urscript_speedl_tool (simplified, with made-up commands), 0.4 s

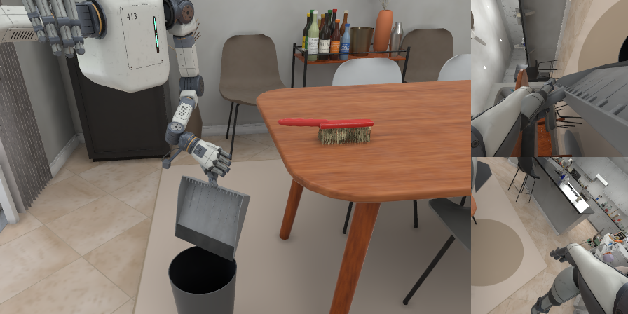R -290 87 626, -1 100 0, 57 1 -82, 96, tips 15 -12 123, 21 106 124, 4 106 125, -13 107 122, -28 104 102. L -35 562 1012, 75 64 19, -37 17 91, 0, tips 65 -96 79, 21 -44 80, 5 -45 75, -12 -42 68, -29 -45 65. Camera 1190, -1 44 90, 100 2 0

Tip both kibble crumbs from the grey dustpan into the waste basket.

right: speedl(in_tool([0.000, 0.000, 0.000, 0.00, 0.00, 0.00]), a=5)
right: rq_move(0)
right: set_thumb([0.000, 0.000, 0.000])
right: set_index([0.000, 0.000, 0.000])
right: set_middle([0.000, 0.000, 0.000])
right: set_ring([0.000, 0.000, 0.000])
right: set_little([0.000, 0.000, 0.000])
left: speedl(in_tool([0.006, -0.016, -0.023, -0.03, -0.08, 0.07]), a=5)
left: rq_move(255)
left: set_thumb([0.000, 0.000, 0.000])
left: set_index([0.000, 0.000, 0.000])
left: set_middle([0.000, 0.003, -0.002])
left: set_ring([0.000, 0.000, 0.000])
left: set_little([0.000, 0.000, 0.000])
